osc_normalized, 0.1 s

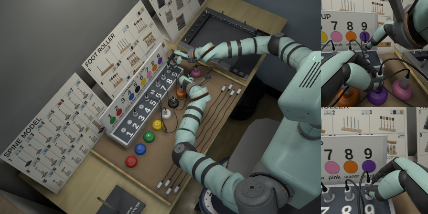R 620 -182 100, 31 64 -70, 92 -40 4, 3, tips 13 28 104, 13 48 105, 6 38 53. L 519 -193 77, 14 -72 -68, -98 -19 -1, 0, tips 12 -31 104, 13 -50 105, 5 -38 53. Base. Camera 161 461 1273, 29 -34 -90, -83 -56 -5

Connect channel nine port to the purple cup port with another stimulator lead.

[0.000, 0.000, 0.000, 0.000, 0.000, 0.000, 1.00, 0.000, 0.000, 0.000, 0.000, 0.000, 0.000, 0.000, 0.000, 0.000, 0.000, 0.000, 0.000, 0.000, 0.000, 0.000, 1.00, 0.000, 0.000, 0.000, 0.000, 0.000, 0.000, 0.000, 0.000, 0.000, 0.000, 0.000, 0.000]
